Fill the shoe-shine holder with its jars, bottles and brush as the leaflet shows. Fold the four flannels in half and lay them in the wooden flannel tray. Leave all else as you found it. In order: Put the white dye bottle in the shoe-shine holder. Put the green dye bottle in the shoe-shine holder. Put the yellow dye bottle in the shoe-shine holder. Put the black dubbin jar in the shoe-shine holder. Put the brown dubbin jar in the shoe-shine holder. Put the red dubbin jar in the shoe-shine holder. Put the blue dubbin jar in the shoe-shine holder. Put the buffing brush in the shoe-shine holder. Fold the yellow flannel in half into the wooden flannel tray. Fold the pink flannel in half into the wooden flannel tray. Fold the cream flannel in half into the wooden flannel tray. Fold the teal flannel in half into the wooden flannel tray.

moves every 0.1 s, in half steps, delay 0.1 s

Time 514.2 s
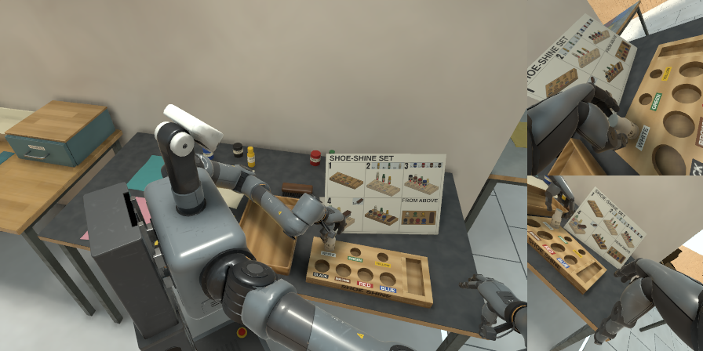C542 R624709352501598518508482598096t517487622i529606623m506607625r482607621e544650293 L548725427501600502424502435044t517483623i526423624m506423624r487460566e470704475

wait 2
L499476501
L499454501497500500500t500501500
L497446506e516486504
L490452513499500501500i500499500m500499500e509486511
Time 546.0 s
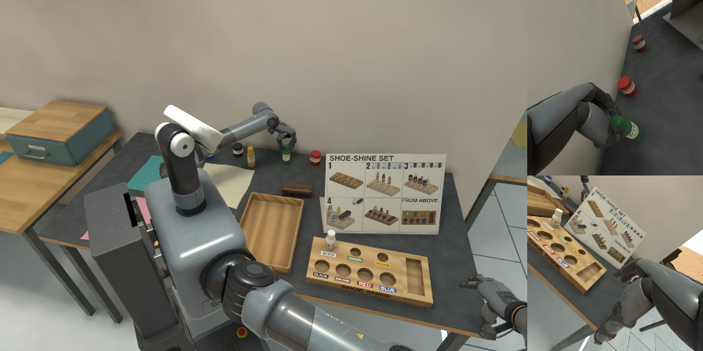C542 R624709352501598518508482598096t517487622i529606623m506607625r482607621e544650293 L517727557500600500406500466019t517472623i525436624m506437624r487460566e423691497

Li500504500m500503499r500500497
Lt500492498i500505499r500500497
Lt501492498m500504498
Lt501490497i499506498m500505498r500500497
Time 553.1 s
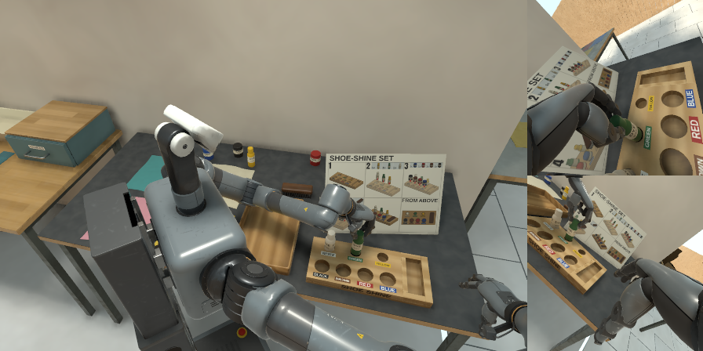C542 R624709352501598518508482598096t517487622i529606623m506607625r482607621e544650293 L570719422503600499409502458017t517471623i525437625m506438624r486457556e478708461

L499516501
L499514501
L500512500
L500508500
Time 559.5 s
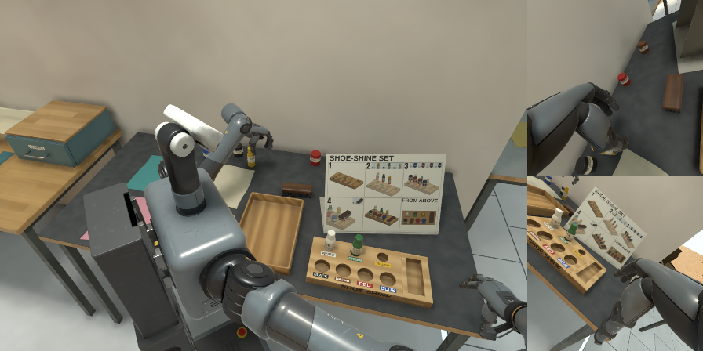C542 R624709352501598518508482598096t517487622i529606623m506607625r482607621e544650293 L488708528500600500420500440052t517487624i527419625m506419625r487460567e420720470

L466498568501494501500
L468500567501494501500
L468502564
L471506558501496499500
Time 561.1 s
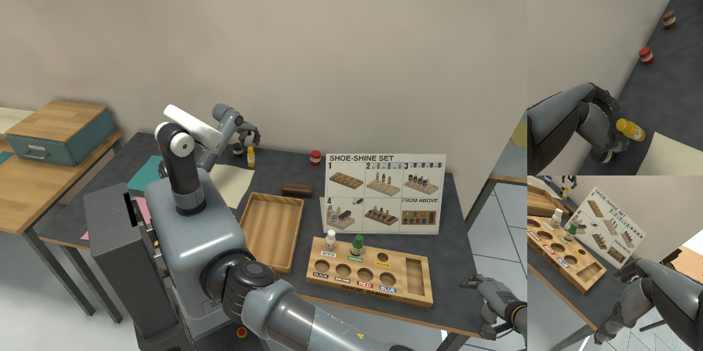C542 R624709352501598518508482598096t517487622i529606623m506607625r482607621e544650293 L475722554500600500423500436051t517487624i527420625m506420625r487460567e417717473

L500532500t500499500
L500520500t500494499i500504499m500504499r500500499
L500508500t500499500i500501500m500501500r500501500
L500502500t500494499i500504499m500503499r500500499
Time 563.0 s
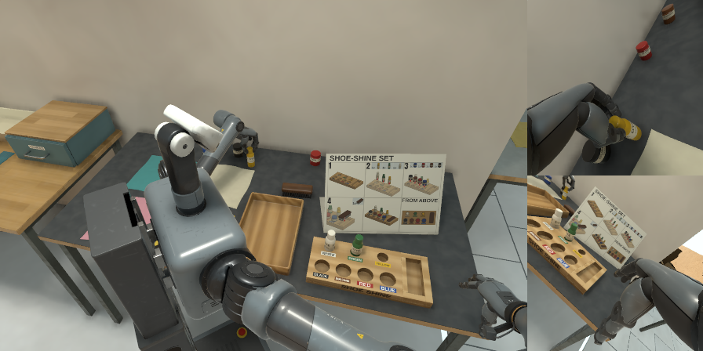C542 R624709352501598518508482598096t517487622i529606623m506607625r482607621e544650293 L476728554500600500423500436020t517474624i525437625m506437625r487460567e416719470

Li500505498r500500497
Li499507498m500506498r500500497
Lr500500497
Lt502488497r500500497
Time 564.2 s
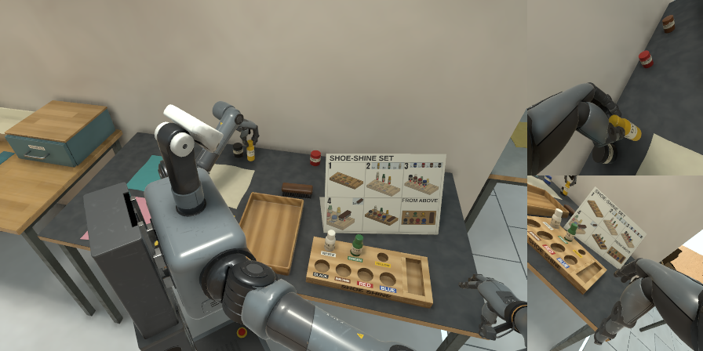C542 R624709352501598518508482598096t517487622i529606623m506607625r482607621e544650293 L477717551500600500423501436018t516471624i525437625m506437625r487459557e417716474

L551474432
L553482426500504500500
L549490428499506499500e520516483
L546494433499506499500
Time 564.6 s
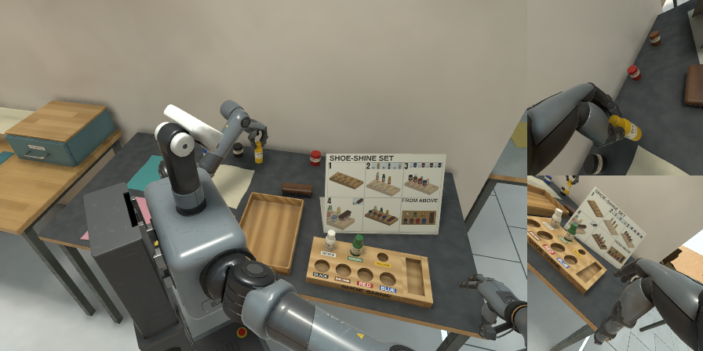C542 R624709352501598518508482598096t517487622i529606623m506607625r482607621e544650293 L487711537500600500421500439018t516471623i525437625m506437625r487458556e420718473

L544496436500506500500
L544498436500506500500
L545500435499506499500
L545498435499506499500
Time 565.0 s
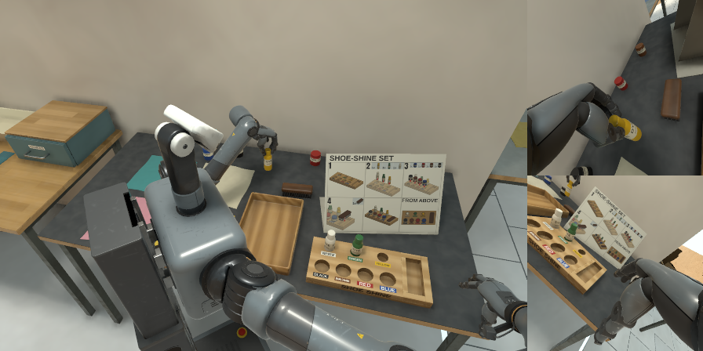C542 R624709352501598518508482598096t517487622i529606623m506607625r482607621e544650293 L497710523500600501418500442018t516471623i525437625m506437625r487458556e423721469

L542498435499506501500
L542500432499508501500
L541500433500508500500
L538498433499506499500
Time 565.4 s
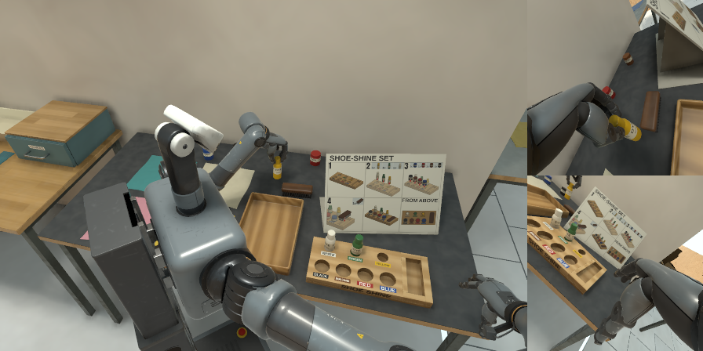C542 R624709352501598518508482598096t517487622i529606623m506607625r482607621e544650293 L507710509500600500416500446018t516471623i525437625m506437625r487458556e427722468

L536498432499506499500
L534500429500506500500
L529500428500506500500
L525500424499506499500
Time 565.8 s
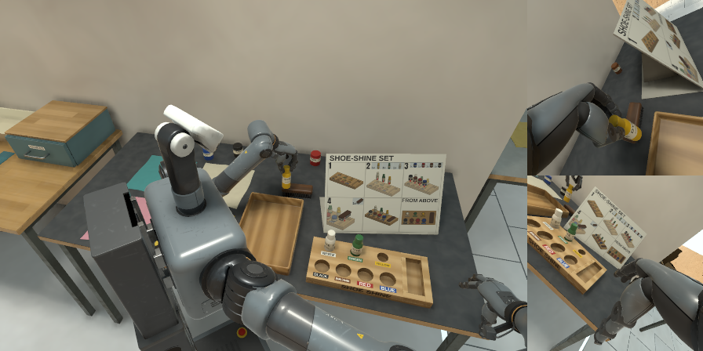C542 R624709352501598518508482598096t517487622i529606623m506607625r482607621e544650293 L515710494500600500413500450018t516471623i525437625m506437625r487458556e430723466

L522500421499506499500
L521500422
L521500422499506501500
L524500425499506501500
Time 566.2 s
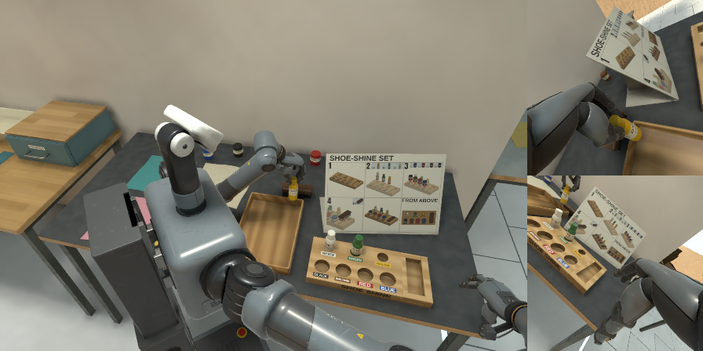C542 R624709352501598518508482598096t517487622i529606623m506607625r482607621e544650293 L520710477500600500412501453018t516471623i525437625m506437625r487458556e434724463

L529500431500506500500
L535500436499506499500
L542500440
L548500443500504500500
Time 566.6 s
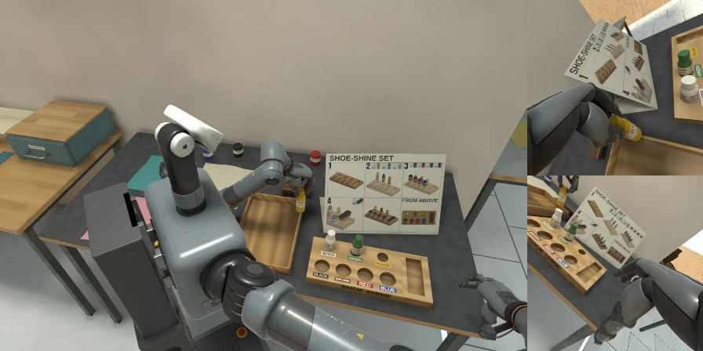C542 R624709352501598518508482598096t517487622i529606623m506607625r482607621e544650293 L526710462500600500410500457018t516471623i525437625m506437625r487458556e441724462

L556500443
L561500447499504501500
L565500452
L566500459499502499500
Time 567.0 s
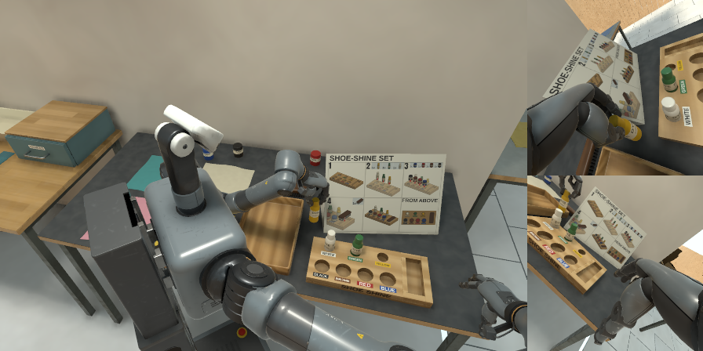C542 R624709352501598518508482598096t517487622i529606623m506607625r482607621e544650293 L538710450499600500409500459018t516471623i525437625m506437625r487458556e453723460

L569498467500504497500
L572498473e552470512
L575500476499504499500e552464518
L575500478499506499500e551462514
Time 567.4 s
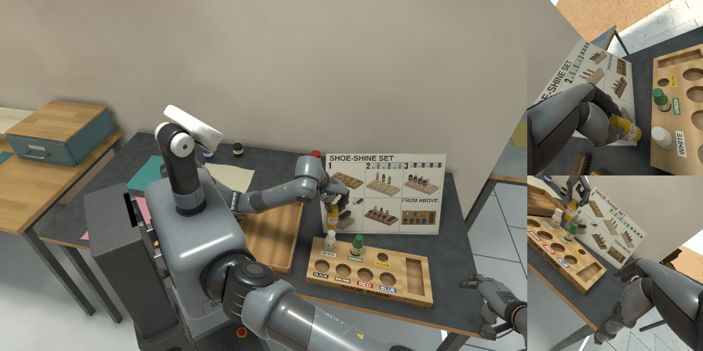C542 R624709352501598518508482598096t517487622i529606623m506607625r482607621e544650293 L553710442500600500408500461018t516471623i525437625m506437625r487458556e465718458

L573500477499506499500e551460514
L575500476500504500500e552460507
L573500474500504500500e552454504
L575500470t503487497m500507497r500499500e552446510
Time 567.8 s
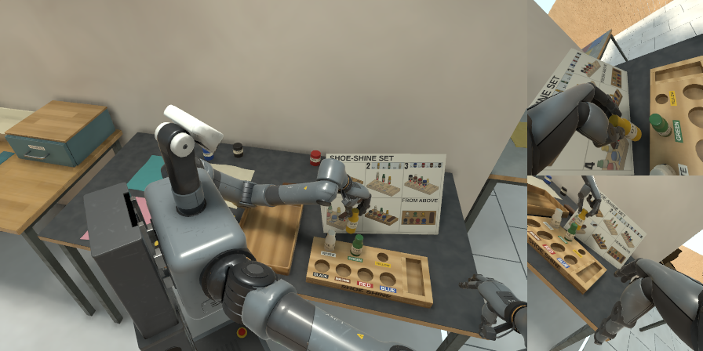C542 R624709352501598518508482598096t517487622i529606623m506607625r482607621e544650293 L570710437499600500407499464018t516471623i525437625m506437625r487458556e477709461

L572502467e550444507
L565506460e547448496
L558508450e544448490
L544512445e538450493
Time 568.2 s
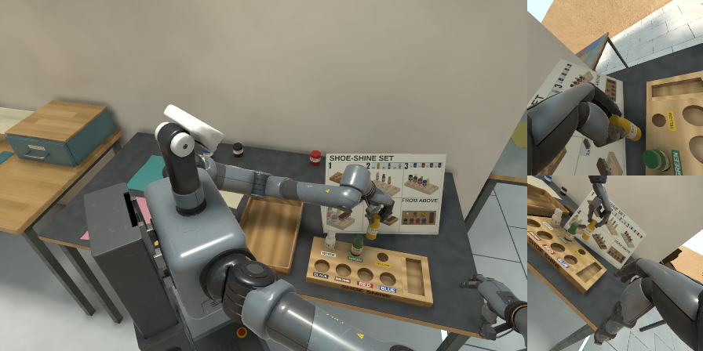C542 R624709352501598518508482598096t517487622i529606623m506607625r482607621e544650293 L585711429499600500406499466018t518471624i525437625m506437624r486457556e488697461

L527516442e531456494
L510520450e518474493
L500522466e507494493
L496518482
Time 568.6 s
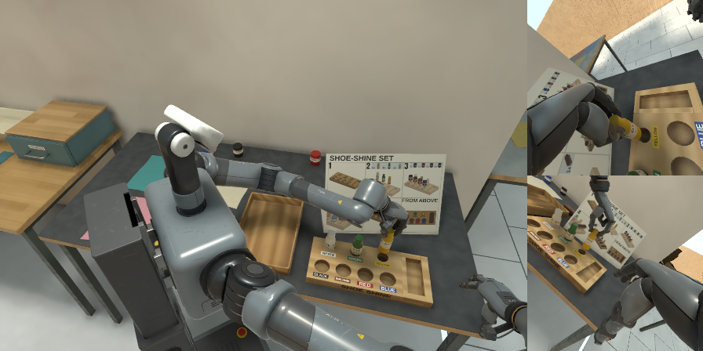C542 R624709352501598518508482598096t517487622i529606623m506607625r482607621e544650293 L592714418499600501406500465018t518471624i525437625m506437624r486457556e495688459

L497508494t500487497m500506498
hold
hold
hold
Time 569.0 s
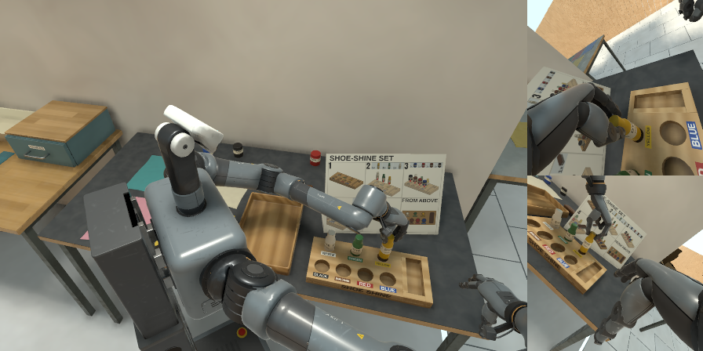C542 R624709352501598518508482598096t517487622i529606623m506607625r482607621e544650293 L592717416500600500406500466018t517471624i525437625m506437624r486457556e495689458

L499506501499500499500
L499512504497500500500
L499512504
L500510500
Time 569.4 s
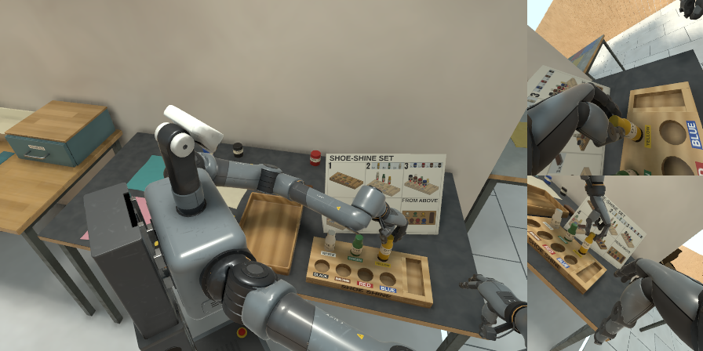C542 R624709352501598518508482598096t517487622i529606623m506607625r482607621e544650293 L592718416500600499406500466018t516471624i525438625m506437625r486457556e495690459

L499510499
L499512499
L500514500
L500514500
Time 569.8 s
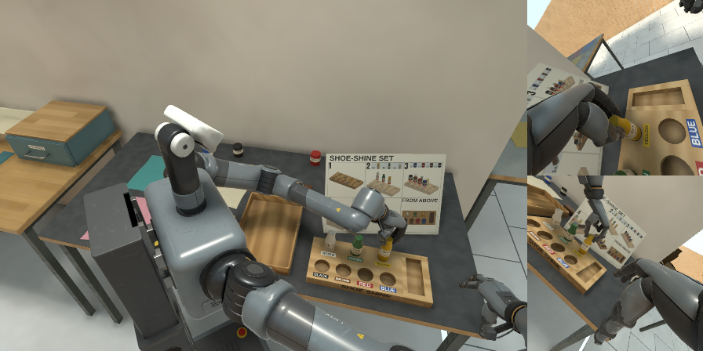C542 R624709352501598518508482598096t517487622i529606623m506607625r482607621e544650293 L592721416500600499406499466018t516471624i525438625m506437625r486457556e494691458

L499512501
L499512501
L500510500
L500508500
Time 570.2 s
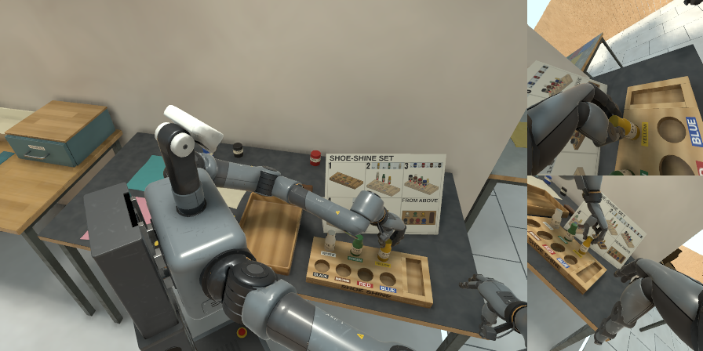C542 R624709352501598518508482598096t517487622i529606623m506607625r482607621e544650293 L592724416500600499406499466018t516471624i525438625m506437625r486457556e493692458

L500504500t502486496
L500502500
L500502500
hold
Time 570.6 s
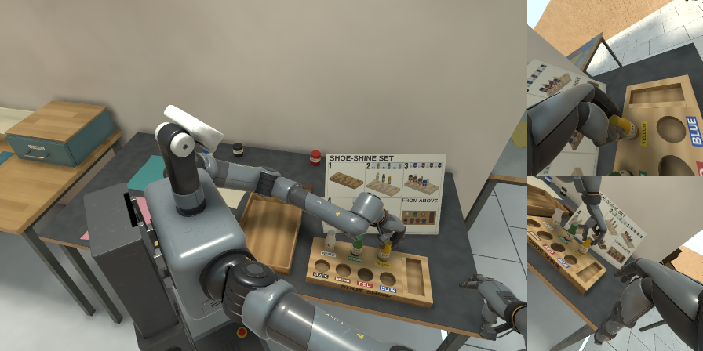C542 R624709352501598518508482598096t517487622i529606623m506607625r482607621e544650293 L592725416500600499406499466017t517471624i525437625m506437625r486457556e493693458

hold
Lt501493499i500504499m500503499
Lt500501500i500501500m500501500
Li500499500m500499500
Lt500501500i500498500m500498500
Lt500501500i500497500m500497500
Lt500502500i500497500m500497500
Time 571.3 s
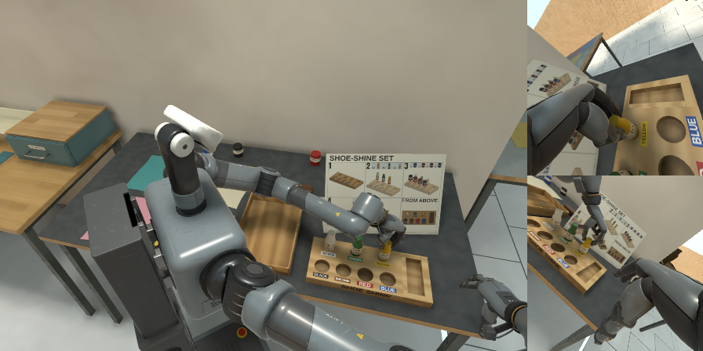C542 R624709352501598518508482598096t517487622i529606623m506607625r482607621e544650293 L592725416500600499406499466021t517473624i525436625m506435625r486457556e493693458

Lt500508500i501491500m500492500r500501504
Lt500511500i501488500m500489500r500502506
Lt500508500r500503507
Lr500502506
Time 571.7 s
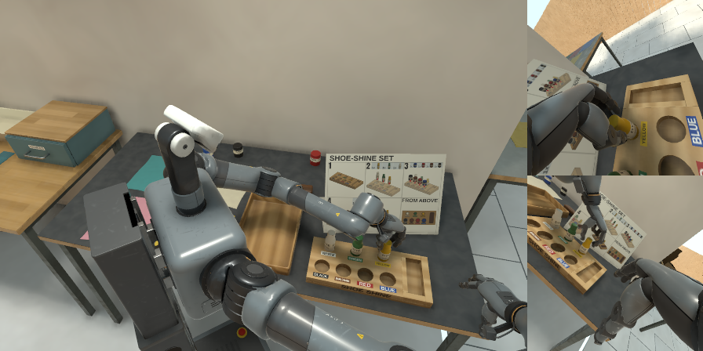C542 R624709352501598518508482598096t517487622i529606623m506607625r482607621e544650293 L592725416500600499406499466039t517481624i526426625m506426625r487459561e493693458

Lr500501504
Lr500500503
hold
hold
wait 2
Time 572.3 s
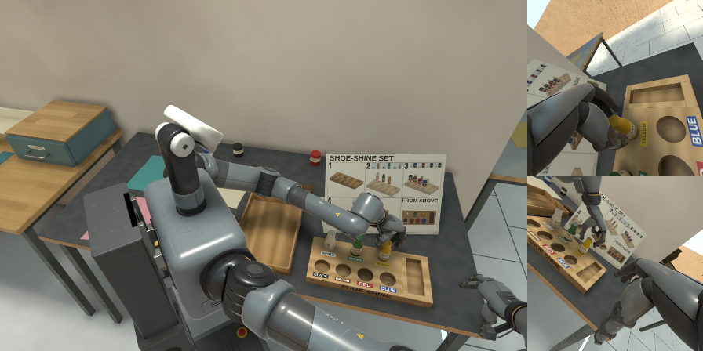C542 R624709352501598518508482598096t517487622i529606623m506607625r482607621e544650293 L592725416500600499406499466045t516484624i526422625m506423625r487460567e493693458

L499476501
L499450501t500501500m500499500
L492438506
L479442516t500502500i500499500m500498500
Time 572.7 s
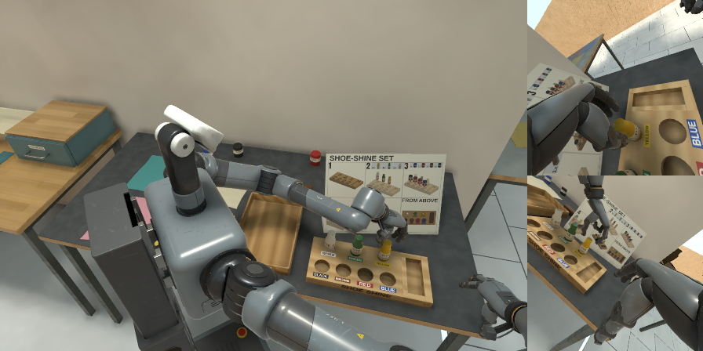C542 R624709352501598518508482598096t517487622i529606623m506607625r482607621e544650293 L591719416500600499406500465045t516484624i526422625m506423625r487460567e494691458

L455452534503500500500e480498543
L434462550i500498500e464508557
L427480554501498501500m500499500e454518555
L427492551500496500500t501502500m500498500
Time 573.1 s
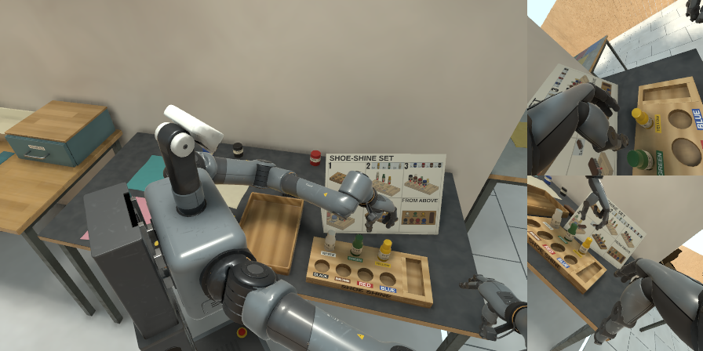C542 R624709352501598518508482598096t517487622i529606623m506607625r482607621e544650293 L581709424501600500406501465048t516485624i526421625m506421625r487460567e490691466

L427500546500494500500
L427502543500494503500i500498500
L425502544500494503500
L424500546t500501500m500499500
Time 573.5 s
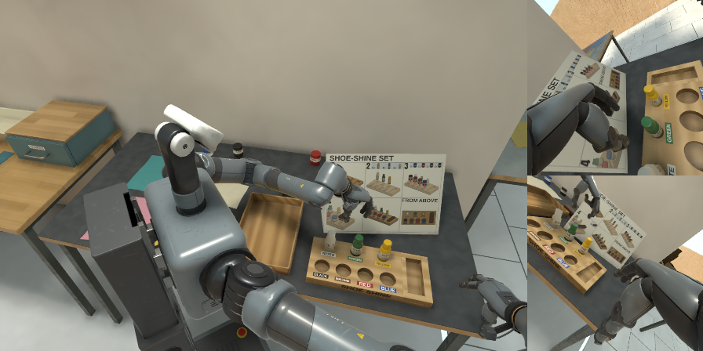C542 R624709352501598518508482598096t517487622i529606623m506607625r482607621e544650294 L565709434501600500408501462051t517487624i527420625m506419625r487460567e478696476

L424502546501494501500
L424502546501494501500t500502500i500499500m500498500e434510536
L427502548500494503500e429506537
L431502550499494501500t500502500i500498500m500498500
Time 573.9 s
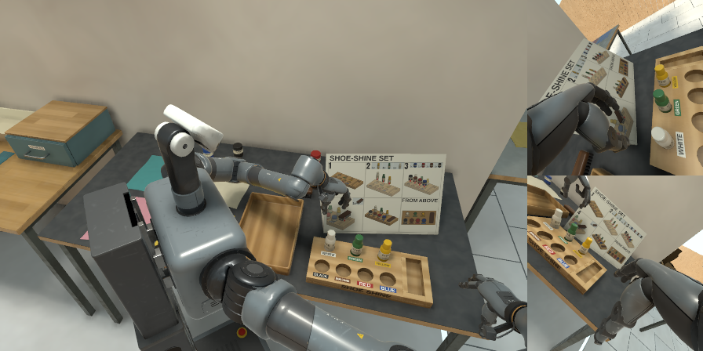C542 R624709352501598518508482598096t517487622i529606623m506607625r482607621e544650293 L549709444501600500409501458053t517488624i527419625m506418625r487460567e464700484

L432502554500494500500
L432500557501494501500t500502500i500498500m500498500
L435500557
L439502558500496503500t500502500i500498500m500498500
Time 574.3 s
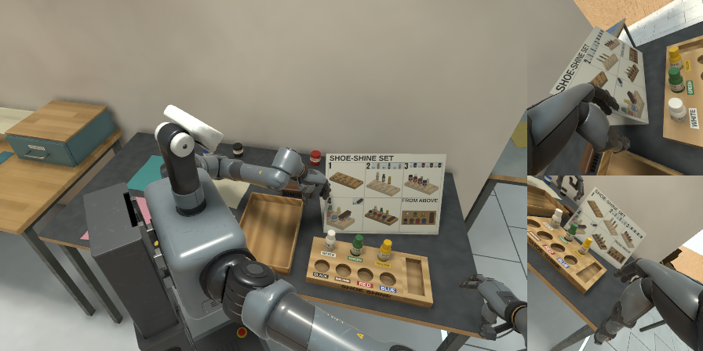C542 R624709352501598518508482598096t517487622i529606623m506607625r482607621e544650293 L534709455501600500411501454057t517490624i527417625m506416625r487460567e447701490

L444502557500494500500e425532479
L448500555t500502500e451600407
L448500561500494500500m500499500e481632352
L445502567501492501500i500498500m500499500e503612337
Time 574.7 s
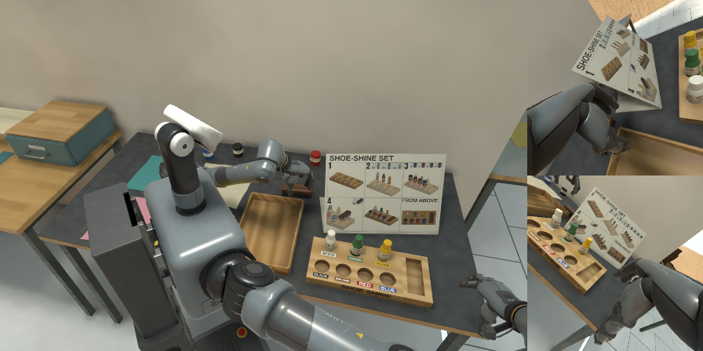C542 R624709352501598518508482598096t517487622i529606623m506607625r482607621e544650293 L522709468501600499412501452060t517492624i527415625m506415625r487460567e431710484

L445504567503492503500e515572360
L447506568501492501500t500501500m500499500e519544390
L445508570501492501500m500499500e512524431
L448506570501494501500t500502500i500499500m500498500e500510469
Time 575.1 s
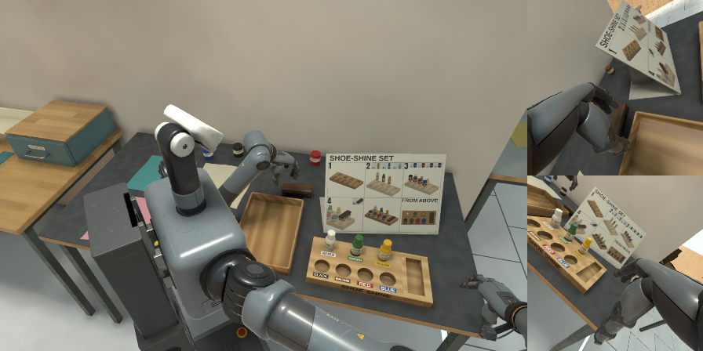C542 R624709352501598518508482598096t517487622i529606623m506607625r482607621e544650293 L510710482501600499415500447063t517492624i527414625m506414625r487460567e432728454

L452504571501494501500e489500494
L454504570501494501500i500498500m500498500e486498506
L454504572501494501500
L454504572501494501500t500502500
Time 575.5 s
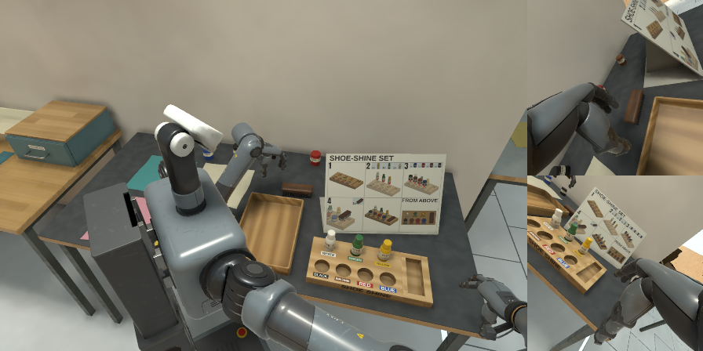C542 R624709352501598518508482598096t517487622i529606623m506607625r482607621e544650293 L499711497500600500417500444066t517494624i527412625m506412625r487460567e431729451

L454504572500494500500m500499500
L454506572500492500500
L455504574503492500500
L457504575503492500500t500502500i500498500
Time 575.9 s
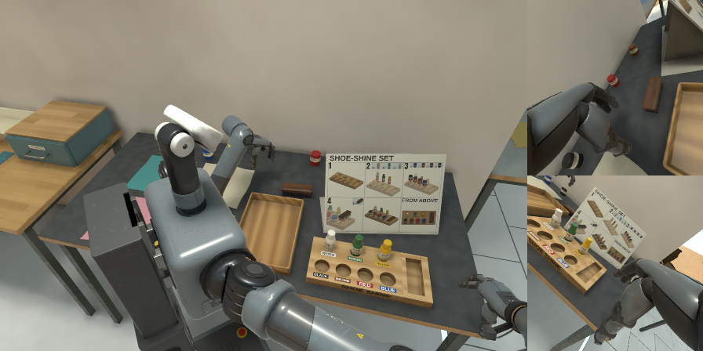C542 R624709352501598518508482598096t517487622i529606623m506607625r482607621e544650293 L489712513500600499420500439068t517495624i527412625m506411625r487460567e429728454

L458504577500492500500t500498500i500500499m500502500r500500499
L458502577500494500500t500502500i500498500m500499500r500499500
L459502578501494501500t500497500i500501500m500501500r500500499
L458504579501492501500t500501499i500499500m500498500r500500501
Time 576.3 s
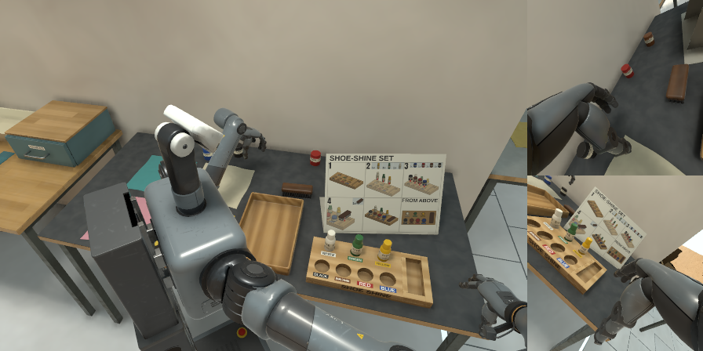C542 R624709352501598518508482598096t517487622i529606623m506607625r482607621e544650293 L480712530500600500423500436069t517496624i527410625m506411625r487460566e427725460

L459504578501492501500
L461502579501492499500t500502500m500498500
L462504578501492499500t500502500i500499500
L464506577501492501500
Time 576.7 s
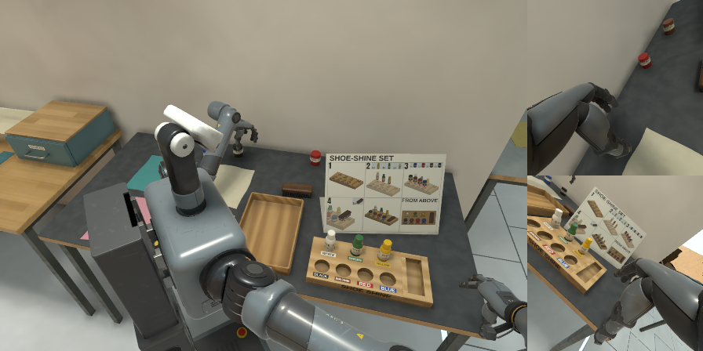C542 R624709352501598518508482598096t517487622i529606623m506607625r482607621e544650293 L471713547501600499427500431070t517496624i527410625m506410625r487460567e426721468

L464508574501492501500
L465508572503492500500
L465514572501492499500
L468524572500492500500
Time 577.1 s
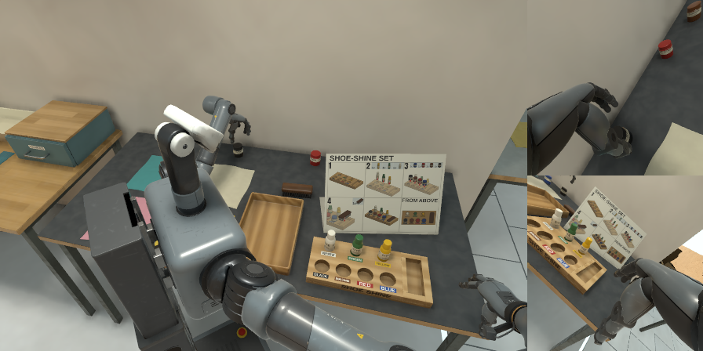C542 R624709352501598518508482598096t517487622i529606623m506607625r482607621e544650293 L464715563500600500431500427072t517497624i528410625m506409625r487460567e424716476

L473536558501492501500
L482548538501492501500
L492548517
L499540504503498500500
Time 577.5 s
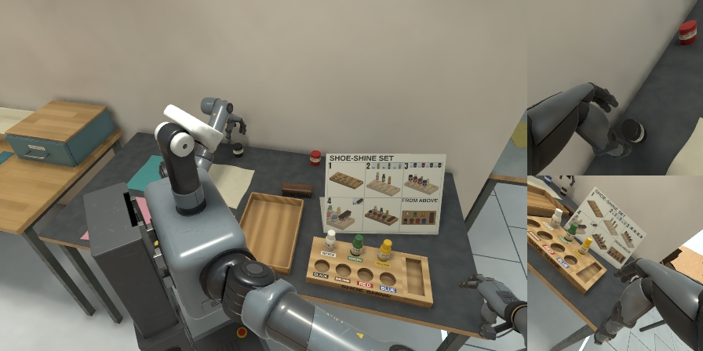C542 R624709352501598518508482598096t517487622i529606623m506607625r482607621e544650293 L458724574500600499436499424072t517497624i528410625m506409625r487460567e424713480

L500526500
hold
hold
hold
